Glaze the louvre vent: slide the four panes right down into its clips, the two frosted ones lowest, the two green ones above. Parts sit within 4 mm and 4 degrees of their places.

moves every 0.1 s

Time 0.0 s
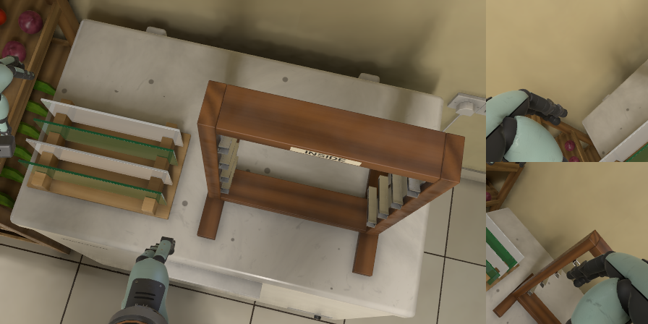C573 R475667263500600500516500599081t513490603i518589604m503590605e539650224 L421682329500600500484500401081t513510603i518411604m503411605e353670283

R499499499 L499499499
hold
Li501500500
L500498498m501500500
R500498498 Li502500500m502500500
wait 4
L500499500i500501500
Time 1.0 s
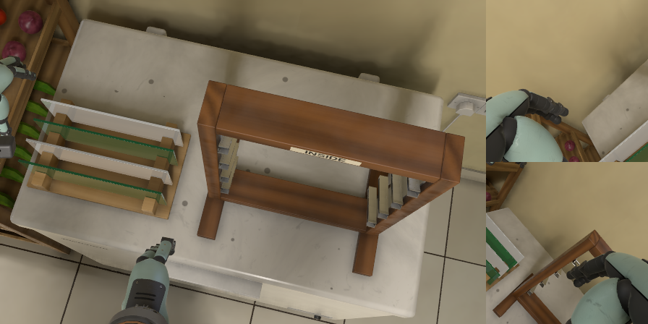C573 R475666263500600500516500599081t513490603i518589604m503590605e539650223 L421681328500600500484500401081t513510603i520411604m505411605e354670283

L504499502t500494501i500509501m500506500
L508498504t500489501i500514501m500512500
L506498503t500488501i500513500m500512500
L502499500t500488500i500512500m500512500
Lt500489500i500512500m500512500
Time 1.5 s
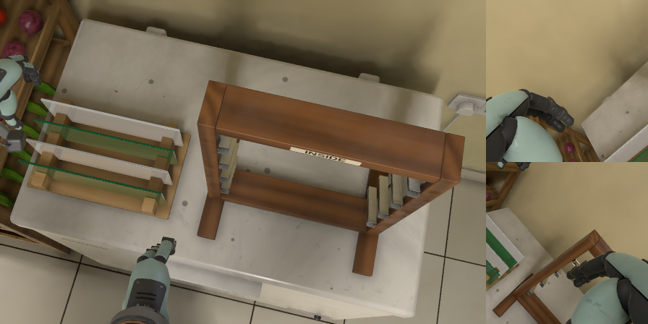C573 R475666263500600500516500599081t513490603i518589604m503590605e539650223 L424682330500600500484500401055t513496605i520430605m505426605e356670284

Lt500488500i500512500m500512500
Lt500488500i500512500m500512500
R499499499 Lt500489500i500505500m500512500
L499498498t500490500i500505500m500505500
L499497498t500497500i500503500m500505500
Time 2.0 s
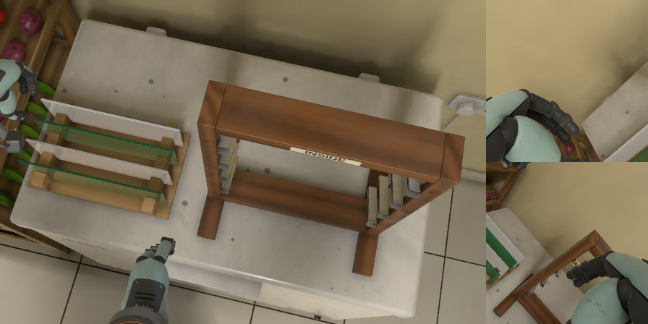C573 R475666263500600500516500599081t513490603i518589604m503590605e539650224 L423681330500600500484500401025t513479605i520442605m505441605e356670284

L499497498t500496500
Lt500493498i500504499m500505499
Lt500498500i500501500m500501500
hold
B499498500
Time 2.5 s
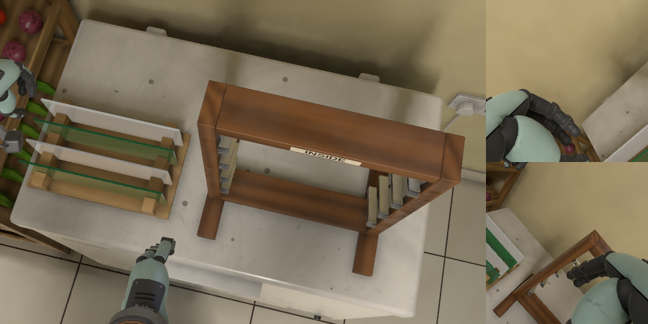C573 R475666263500600500516500599081t513490603i518589604m503590605e539650224 L423681330500600500484500401019t513476604i520445605m505445605e356670283

B497490502
B494478504
B490466507
B487456508
B485448510
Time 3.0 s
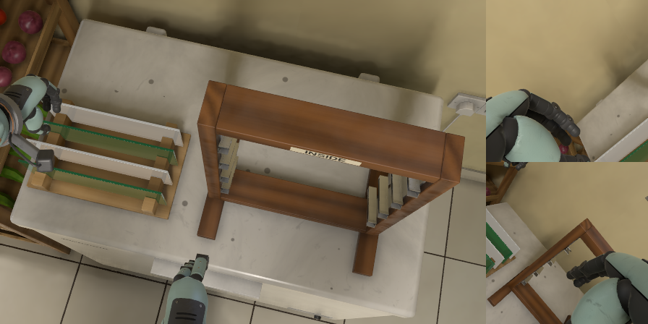C573 R489666256500600500514500599081t513490603i518589604m503590605e552651219 L435681322500600500486500401020t513477605i520445605m505444605e368669276

B484443511
B483440511
B483441511
B484443511
B485448510
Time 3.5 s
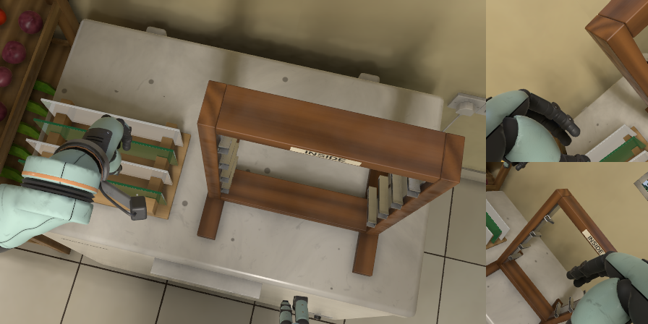C573 R517666245500600500510500600081t513490603i518589604m503590605e580650211 L461681308500600500490500400020t513477605i520445605m505444605e394670259

B487455509
B490464507
B493475504
B496488502
hold
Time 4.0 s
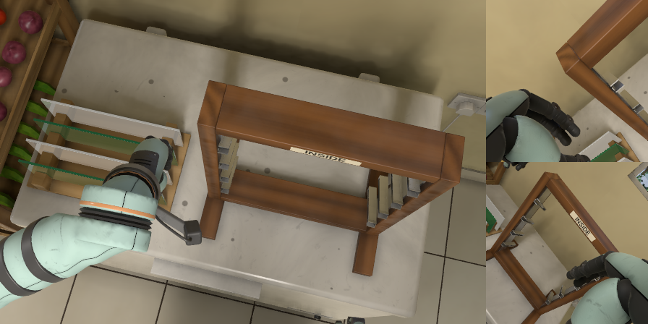C573 R531667240499600500508500600081t513490603i518589604m503590605e595650207 L473681303500600500492500400020t513477605i520445605m505444605e409670251

hold
hold
hold
hold
hold
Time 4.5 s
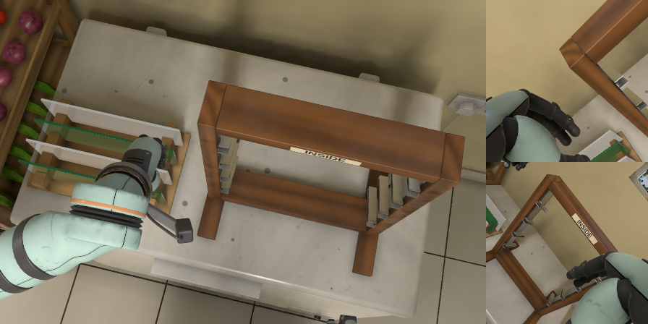C573 R529666240500600500508500600081t513490603i518589604m503590605e596650207 L472681303500600500492500400020t513477605i520445605m505444605e409670251

hold
hold
hold
hold
L498501501
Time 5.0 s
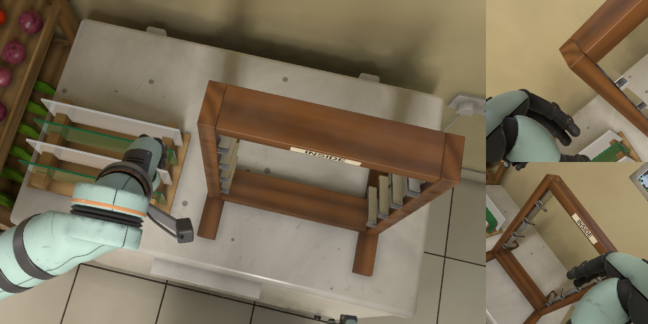C573 R529666240500600500508500600081t513490603i518589604m503590605e596650207 L471681303500600500492500400020t513477605i520445605m505444605e409670251

L494510510499502499500
L484526525497504497500
L469545540497506495500
L454561549498507496500
L442572550501507498500
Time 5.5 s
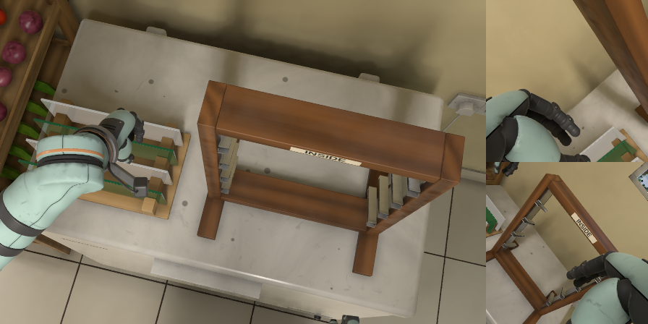C573 R529667240500600500508500600081t513490603i518589604m503590605e596651207 L456704322505600495482496402020t513477605i520445605m505444605e402687254

L435576543503505501500
L437570531504503504500
L449553518504502504500
L470530508503502503500
L489511502502501502500
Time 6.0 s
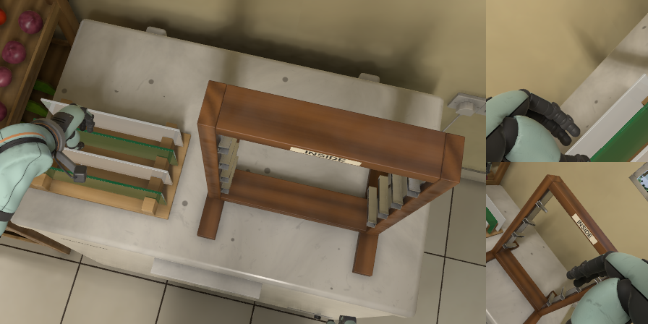C573 R529666240500600500508500600081t513490603i518589604m503590605e596650206 L430733335501600500477500403020t513477605i520445605m505444605e392707249

hold
L501498499
hold
hold
hold
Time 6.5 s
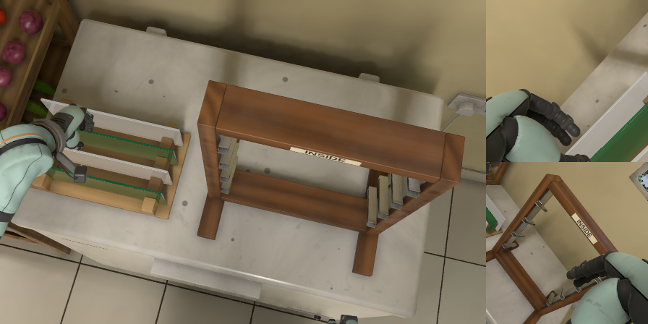C573 R529666240500600500508500600081t513490603i518589604m503590605e596650207 L430733335500600500477500403020t513477605i520445605m505444605e391707249

hold
L501498498
hold
hold
L501499499
L501503502501500500500
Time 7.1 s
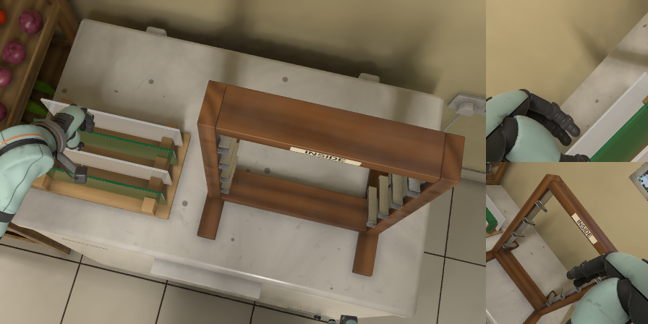C573 R529666240500600500508500600081t513490603i518589604m503590605e596650207 L431734336500600500477500403020t513477605i520445605m505444605e391707249

L502509508503500500500
L503518516505499499500
L505527523507499498500
L506532528508500498500
L506534530509500499500
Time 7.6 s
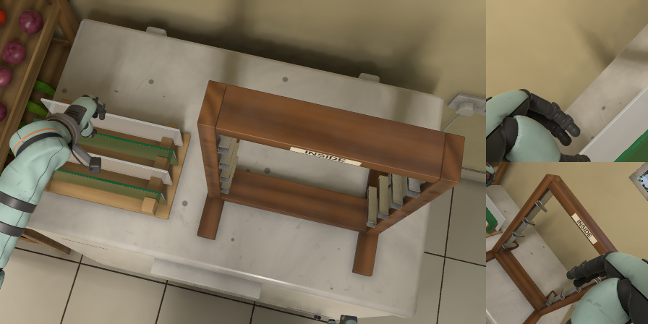C573 R529666240500600500508500600081t513490603i518589604m503590605e596650207 L433747348503599511478511403020t513477605i520445605m505444605e398714252

L506534528509500499500
L504533524508499499500
L503530515505499499500
L502526507503500499500
L501523502502500500500
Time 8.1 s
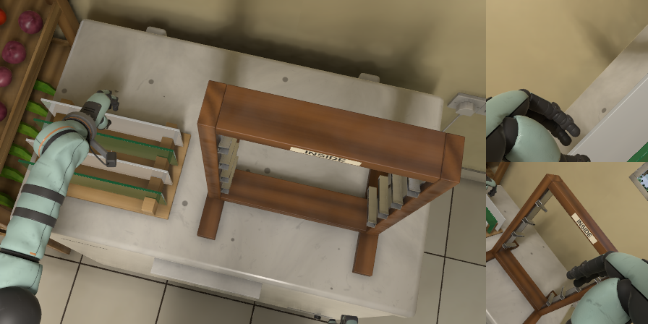C573 R529666240500600500508500600081t513490603i518589604m503590605e596650206 L435765358505598520478520405020t513477605i520445605m505444605e412720255

L500520499
L500514498
L500508498
hold
L500499497
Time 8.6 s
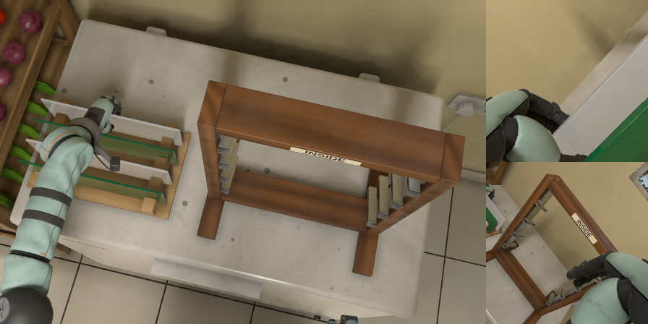C573 R529666240500600500508500600081t513490603i518589604m503590605e596650206 L435771358504598520478521405020t513477605i520445605m505444605e416723255

hold
Lt500497500i500503500m500503500
Lt500494500i500505500m500505500
Li500505500m500505500
Lt500494500i500506500m500506500
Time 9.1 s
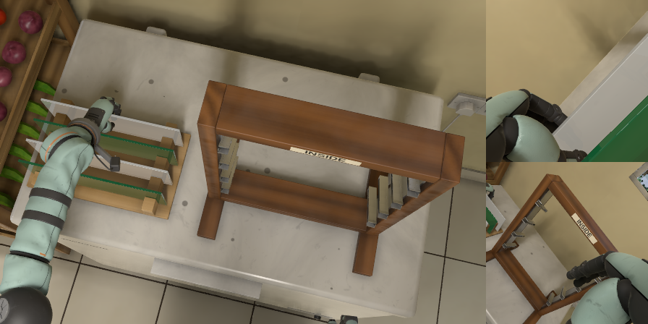C573 R529666240500600500508500600081t513490603i518589604m503590605e596650206 L435771358504598520478521405010t513472605i520450606m505449606e416723255

Lt500495500i500506500m500506500
Lt500495500i500506500m500506500
Lt500494500i500506500m500506500
Lt501491497i499504498m500504498
Lt503475488i497511494m499510493
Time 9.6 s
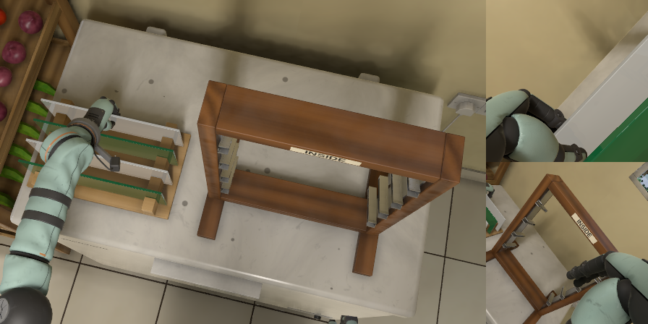C573 R529666240500600500508500600081t513490603i518589604m503590605e596650206 L435771358504598520478521405001t513468605i520455606m506455606e416723255

Lt506463476i495518490m498517488
Lt506461473i495520489m498519487
Lt506463474i495520489
L500496498
L500492498t506464475
L500487498
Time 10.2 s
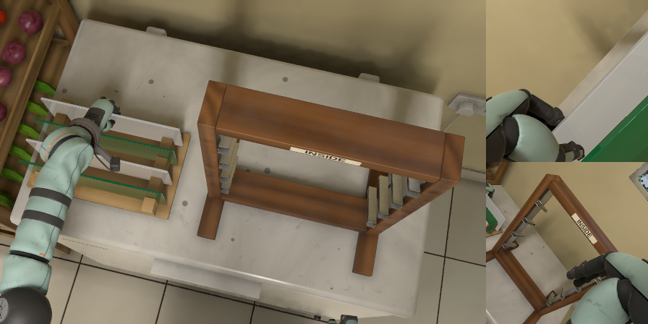C573 R529667240500600500508500600081t513490603i518589604m503590605e596650206 L435770358504598520478521405000t513465604i520455605m505454605e415723255

L500477498
L500467497
L501459497
L501455498
L500451498
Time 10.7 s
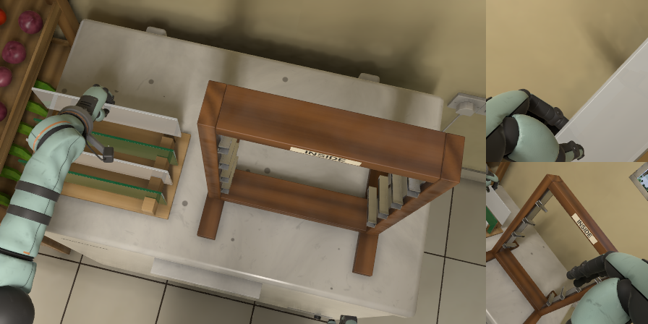C573 R529666240500600500508500600081t513490603i518589604m503590605e596650206 L435754358504598520478521405000t513465603i520454605m505454605e410717256

L501453497
L501464497
L500478498
L500488498
L500495498t506465477i495521488m498520486
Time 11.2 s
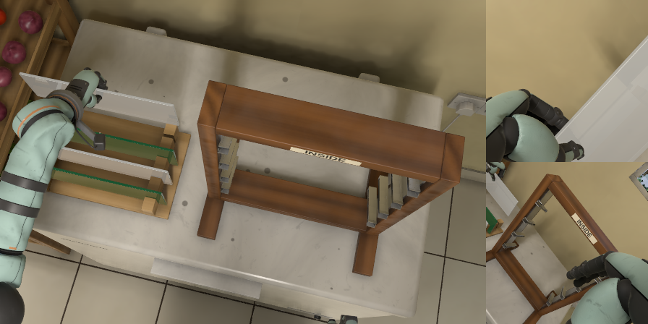C573 R529666240500600500508500600081t513490603i518589604m503590605e596650206 L435739358504598520478521405000t513465603i520454605m505454606e409710256

hold
hold
hold
hold
hold
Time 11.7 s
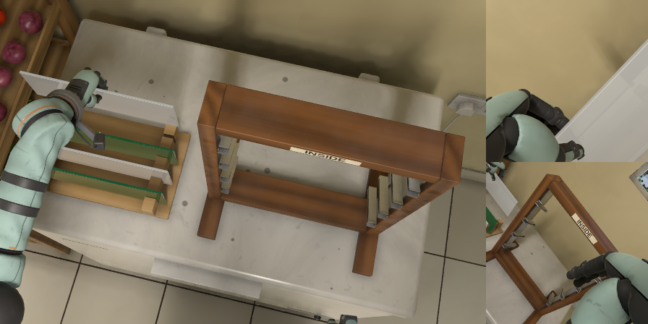C573 R529666240500600500508500600081t513490603i518589604m503590605e596650206 L435739358504598520478521405000t513465603i520454605m506454605e409710256

L501497497
hold
hold
hold
L500496492501500499500
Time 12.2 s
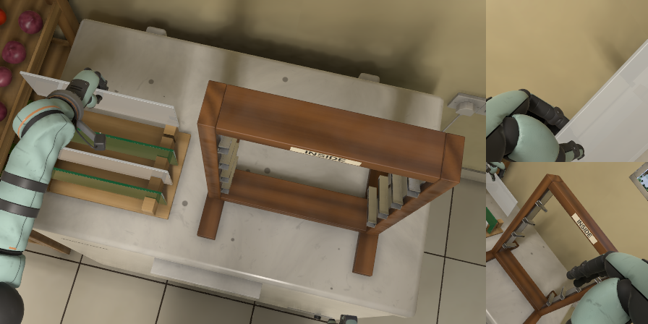C573 R529666240500600500508500600081t513490603i518589604m503590605e596650206 L435739358504598520478521405000t513465603i520454605m506454605e409710256

L501496484503500499500e478507492
L503497473505500499500e465512485
L504497461507500499500
L505497451508500498500
L507496445509500497500
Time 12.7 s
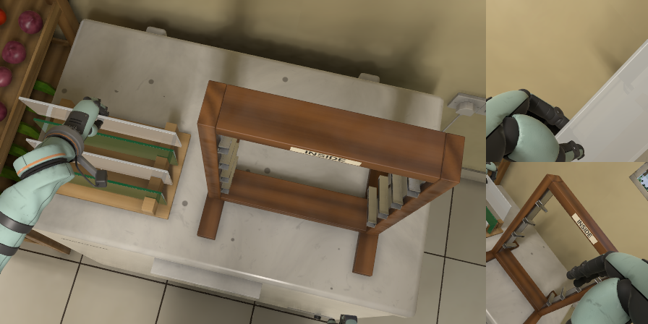C573 R529666240500600500508500600081t513490603i518589604m503590605e596651206 L436738345506595529479530407000t513465603i520454605m506454605e389717246

L507496443510500497500
L508497444510500498500
L511497447510501498500
L516498451510501497500
L522500456511500497500
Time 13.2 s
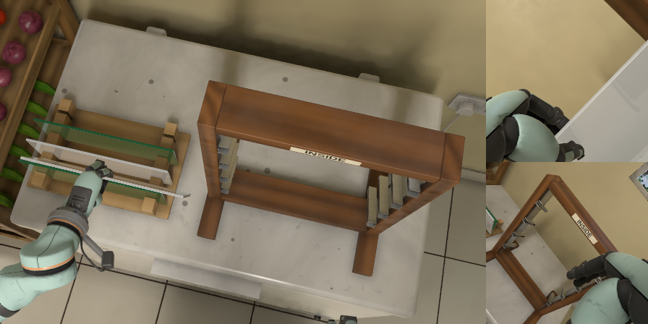C573 R529666240500600500508500600081t513490603i518589604m503590605e596651207 L442737314511587549481550415000t513465604i520454605m506454605e374726230

L527500462512500498500
L534500468512500498500
L540501472512500497500
L545502478513500497500e534538503
L549504481513500497500e540535504
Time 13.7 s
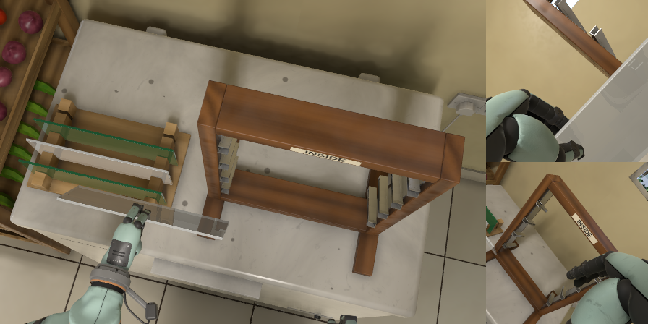C573 R529666240500600500508500600081t513490603i518589604m503590605e596651207 L461738298514572567484569429000t513465604i520454605m506454605e384745228

L552504483513500496500t506466477m498521485e544532504
L552503483514500497500e544527504
L551503484514500497500e544522503
L551503484514500497500e543518502
L551504484514501497500e543513501
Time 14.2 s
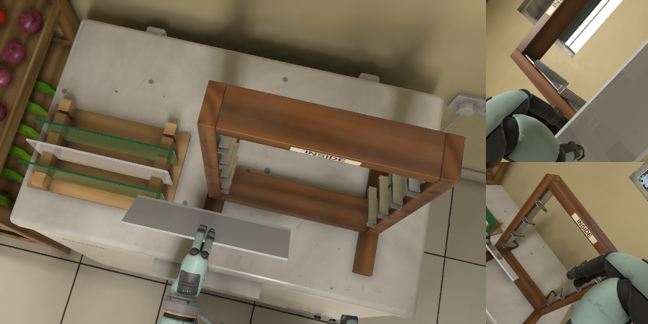C573 R529666240500600500508500600081t513490603i518589604m503590605e596650207 L490741291517552584489585449000t513465603i520455605m505455605e409760229

L550504484513501497500e543509501
L548503485513501497500e542506501
L545503487512500497500e540503501
L539505491510500498500
L532505495509501498500
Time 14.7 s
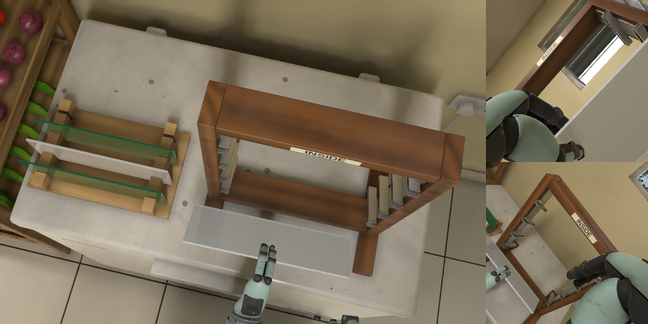C573 R529667240500600500508500600081t513490603i518589604m503590605e596650207 L516744284519531593494595470000t513465603i520455605m505455605e432763229

L524505499507501499500
L518505503504500499500
L512505506502500499500
L506504508
L502502506
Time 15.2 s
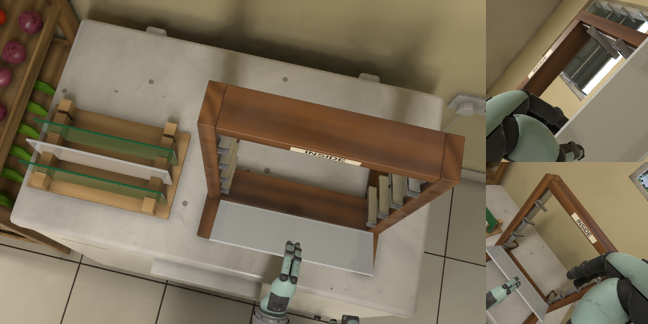C573 R529667240500600500508500600081t513490603i518589604m503590605e596650207 L526747287520524595495597477000t513465603i520455605m505454605e442762229

L500500503
L500499501
L499498500501500500500
hold
hold
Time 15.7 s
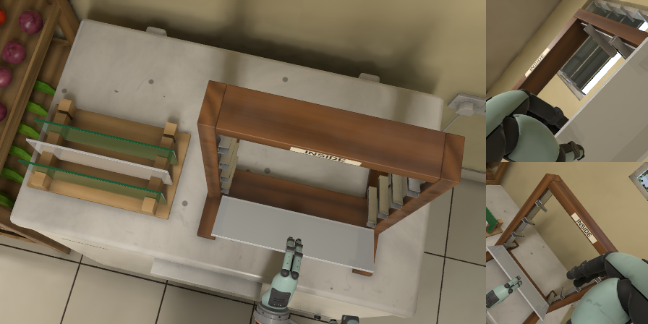C573 R529667240500600500508500600081t513490603i518589604m503590605e596650207 L527748288520523595495597477000t513465603i520455605m505454605e443761229

hold
hold
hold
L498498499
hold
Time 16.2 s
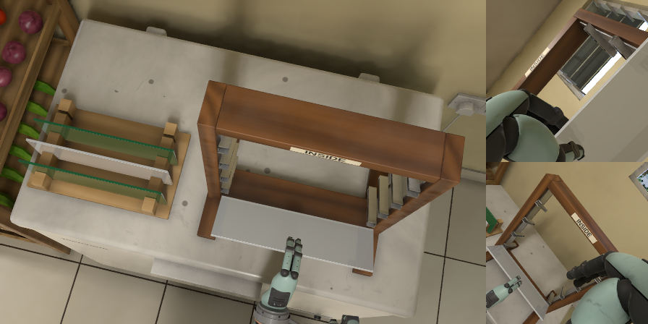C573 R529667240500600500508500600081t513490603i518589604m503590605e596650207 L527748288520524595495597477000t513465603i520455605m505455605e442761229

L498497499
hold
hold
L499498499
L499499500t506466479i494521488m498521485
L499500503
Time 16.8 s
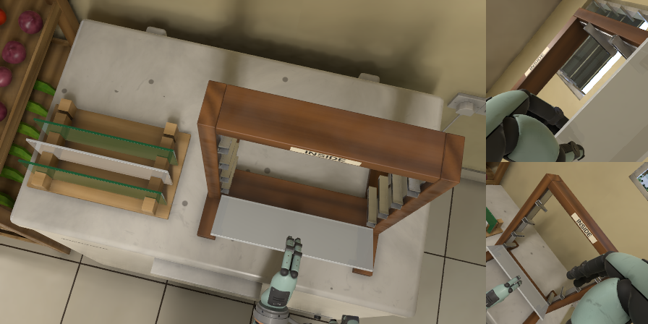C573 R529667240500600500508500600081t513490603i518589604m503590605e596650207 L527748289520523595495597477000t513466604i520455605m505455605e442761229

L499502505500501499500
L500504508
L501505511
L502504510e505493506
L501502507
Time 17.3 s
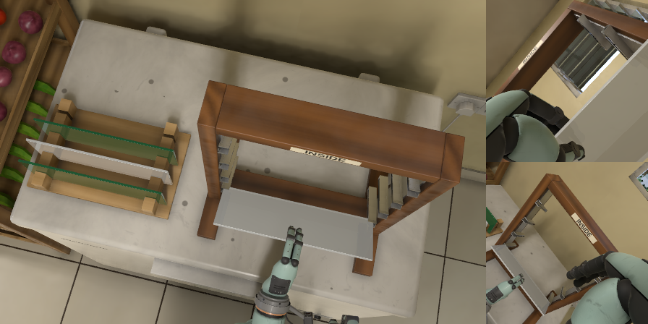C573 R529667240500600500508500600081t513490603i518589604m503590605e596650207 L528752294521523595496597477000t513466604i521455605m506455605e444759231

L500500503
hold
hold
L499500502
L500502506501500500500
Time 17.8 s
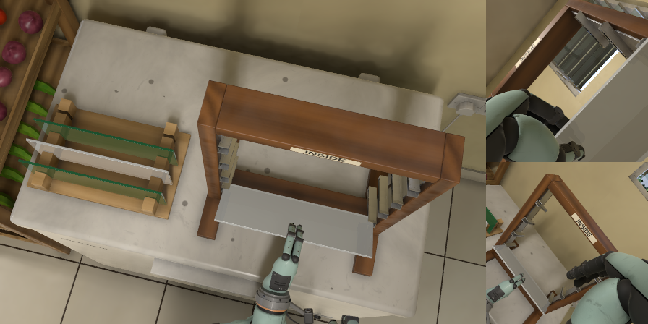C573 R529666240500600500508500600081t513490603i518589604m503590605e596650207 L528753296521524595496597477000t513466604i521455605m506455605e445758232

L502505512
L503508517
L504511520
L503512522e517484509
L503511521500500500500e519481511
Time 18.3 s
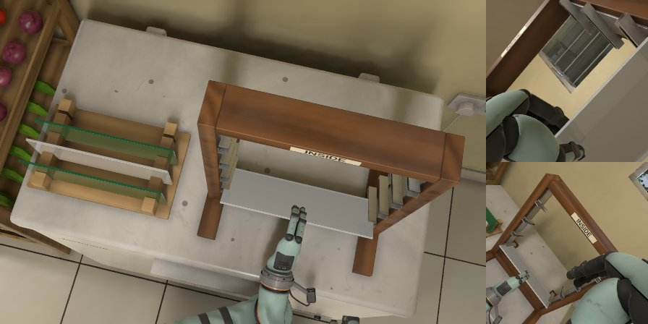C573 R529666240500600500508500600081t513490603i518589604m503590605e596650207 L531759307521523595496597478000t513466604i521455605m506455605e451754234

L503509518e519484507
L502505512e515489503
L500501506e509492501
L500499501e505496501
Le502498501
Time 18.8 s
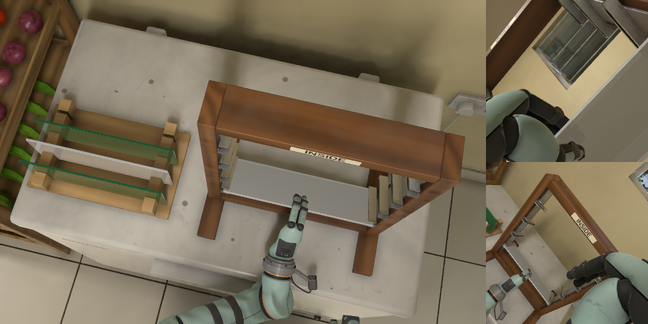C573 R529667240500600500508500600081t513490603i518589604m503590605e596650207 L532762312521523595496597477000t513466604i521455605m506455605e458748236

hold
hold
Lt504473486i495517492m498516489
Lt501490497i498506498m499506497
Lt500501500i500499500m500499500
Lt500501500
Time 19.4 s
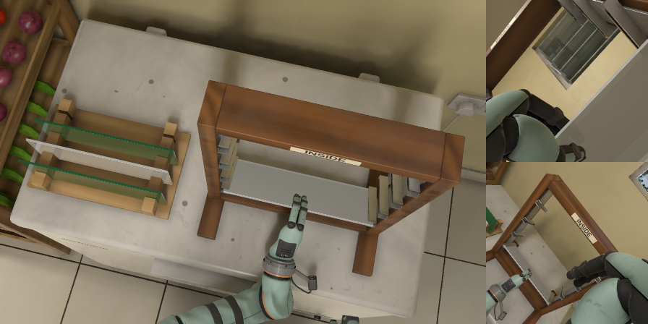C573 R529666240500600500508500600081t513490603i518589604m503590605e596650207 L532762312521523595495597477001t513468604i520454606m505454606e458748236

Lt500501499i500498499m500498499
Lt500501499i500498499m500498499
Lt500505500i500494500m500494500
Lt500509500i500492500m500492500
hold
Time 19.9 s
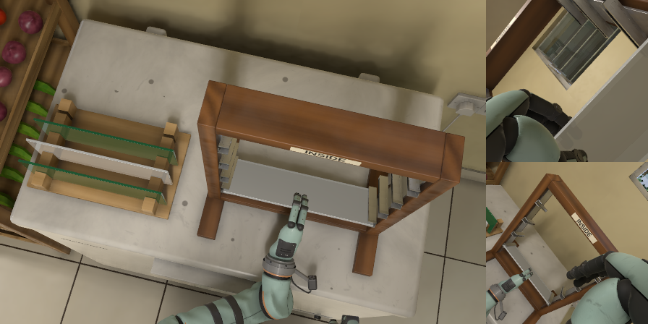C573 R529667240500600500508500600081t513490603i518589604m503590605e596650207 L532762312521523595495597477013t513473604i521448605m506448605e458748236

Lt500504500m500497500
L498498498
L498496495t500500501
L496493490
L493488483499500500500e481502507
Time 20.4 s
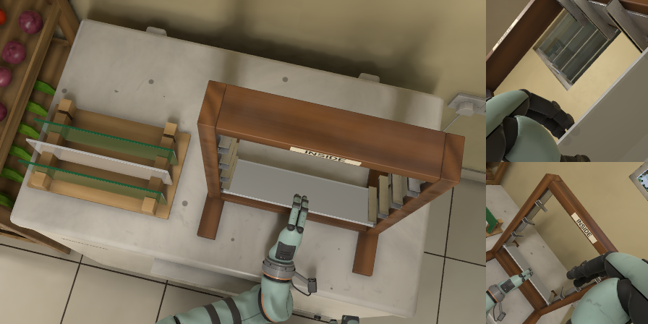C573 R529667240500600500508500600081t513490603i518589604m503590605e596650207 L531761310521523595495597477020t513477605i521444605m506444605e455749237

L488485479498500500500e474502509
L479485482495500501500
L469486488491500502500
L459487496488500503500
L452489502485500503500
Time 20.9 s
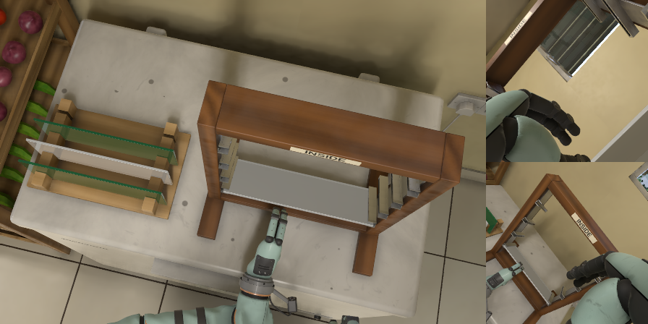C573 R529667240500600500508500600081t513490603i518589604m503590605e596650207 L518755302520537591492593464020t513477605i521444605m506444605e434751241

L448490505483500503500
L448490506483500504500e449490503
L449491506483500504500e452484502
L449491507483500504500e454480500
L450492509484500504500e457476499
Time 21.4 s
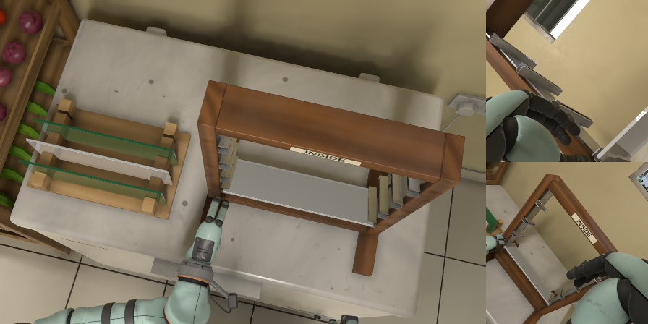C573 R529666240500600500508500600081t513490603i518589604m503590605e596650207 L490751305517566574486575436020t513477605i521444605m506445605e406744242

L451494511484500504500e459472499
L451495515484499504500e463468499
L452496519485499503500e467466498
L454499522486500503500e471465497
L455500525486500503500
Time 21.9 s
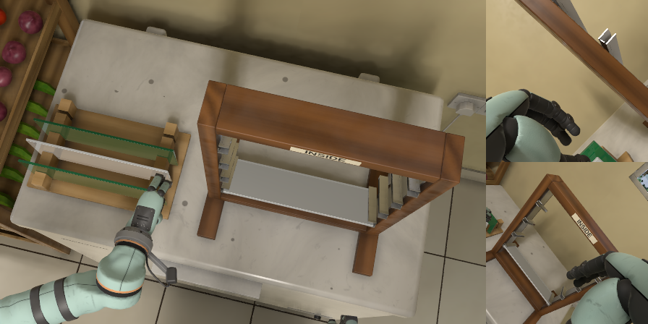C573 R529666240500600500508500600081t513490603i518589604m503590605e596651207 L463751314512585552481553417020t513477605i521444605m506445605e386727241

L455501527486500503500
L455502528487500503500
L456502528488500503500
L459501527488500503500
L465500523490500503500
